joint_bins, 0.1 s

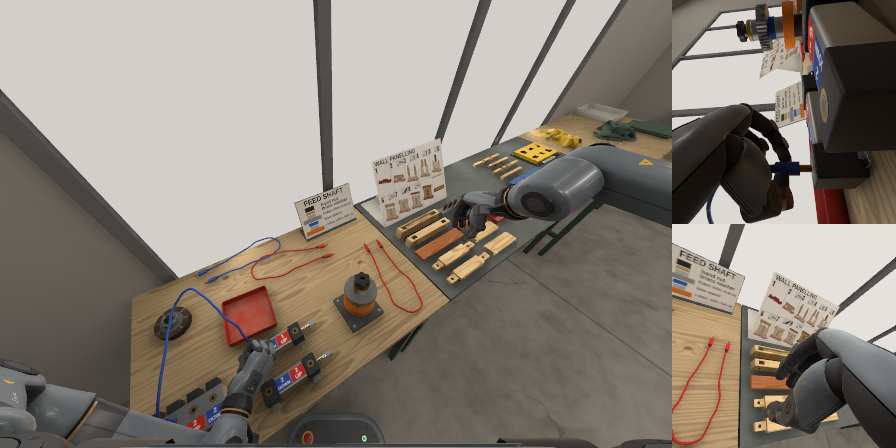R joints 14 102 -14 117 -100 52 -145, 502 -309 351, 0 0 -100, 100 0 0, 27, tips 17 25 124, 25 68 124, 6 69 125, -15 69 121. L joints 25 61 -114 107 -69 -91 83, 323 223 78, 74 48 -48, -65 69 -31, 2, tips 13 -30 108, 24 -52 111, 6 -45 63, -14 -43 56. Torso joints 792. Base. Camera 130 -1 748, 70 0 -71, 0 -100 0

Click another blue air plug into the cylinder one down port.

128 128 128 128 128 128 128 73 128 128 128 128 128 128 128 128 128 128 128 128 128 128 128 128 128 128 128 0 129 127 127 128 129 126 128 128 128 128 128 128 128 128 128 128
